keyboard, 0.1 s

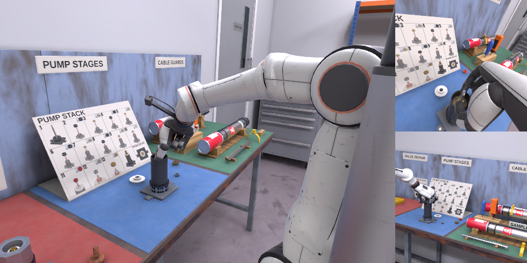R -127 346 802, -38 93 0, -2 -1 100, 9, tips 25 45 154, 26 88 156, 9 63 92, -14 60 82, -31 59 74. Camera 1281, 1 30 96, 100 -3 0

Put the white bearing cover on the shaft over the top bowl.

> index -1 1 0 middle 0 0 3 ring 0 -1 3 little 0 0 2
